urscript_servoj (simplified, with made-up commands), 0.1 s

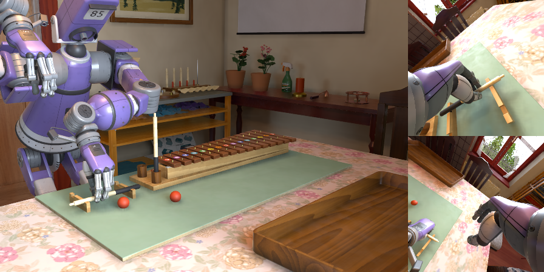R joints 150 64 -91 97 85 -80 32, 563 -311 333, 0 0 -100, 100 3 0, 43, tips 15 18 125, 24 76 126, 6 77 126, -10 41 66. L joints 107 -10 -90 69 38 -82 83, 557 -183 41, 0 0 -100, -100 0 0, 7, tips 15 -36 125, 23 -58 125, 7 -59 125, -10 -40 59. Torso joints 330. Base. Camera 1508 -682 448, -71 66 -23, 68 73 0
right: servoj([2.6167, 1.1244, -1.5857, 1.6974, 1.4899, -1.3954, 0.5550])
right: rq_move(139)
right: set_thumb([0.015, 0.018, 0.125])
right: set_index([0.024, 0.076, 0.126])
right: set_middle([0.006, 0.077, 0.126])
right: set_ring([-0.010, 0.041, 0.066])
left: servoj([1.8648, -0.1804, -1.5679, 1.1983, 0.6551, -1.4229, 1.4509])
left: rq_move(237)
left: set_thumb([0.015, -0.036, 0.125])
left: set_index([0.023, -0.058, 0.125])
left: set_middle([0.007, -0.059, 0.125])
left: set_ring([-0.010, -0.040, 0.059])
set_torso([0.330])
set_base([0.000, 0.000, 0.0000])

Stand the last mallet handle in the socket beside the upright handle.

left: servoj([1.8885, -0.1643, -1.5338, 1.2380, 0.6705, -1.4503, 1.4472])
left: rq_move(255)
left: set_thumb([0.016, -0.052, 0.119])
left: set_index([0.022, -0.050, 0.123])
left: set_middle([0.006, -0.052, 0.122])
left: set_ring([-0.010, -0.042, 0.057])
set_base([0.000, 0.000, 0.0001])
